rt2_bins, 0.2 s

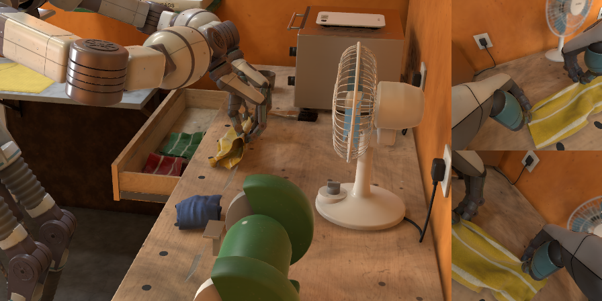R 720 -40 937, -2 -23 -97, 100 6 -4, 0, tips 21 52 152, 30 69 154, 6 68 153. L 704 150 916, -5 -35 -94, -100 8 2, 0, tips 22 -51 151, 30 -71 154, 6 -71 153. Base. Camera 956 -1598 1614, -16 89 -42, 98 18 1

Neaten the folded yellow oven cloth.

0 139 128 120 129 131 128 254 128 128 128 128 128 128 128 128 128 137 128 122 131 130 128 255 128 128 128 128 128 128 128 128 128 128 128 128
